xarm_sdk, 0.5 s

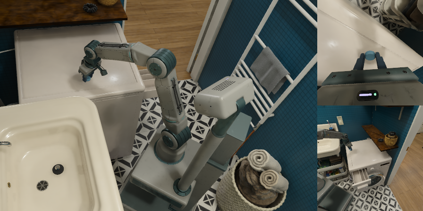R 607 -71 924, 20 -2 -98, 15 99 1, 33. Camera 20 724 2016, 14 -60 -79, -89 -43 17
arm.set_servo_cartesian([607.1, -71.1, 923.8, 179.2, 11.8, 171.4])
arm.set_gripper_position(253)

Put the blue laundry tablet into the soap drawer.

arm.set_servo_cartesian([512.2, -167.5, 924.2, 179.2, 10.4, 158.3])
arm.set_gripper_position(232)
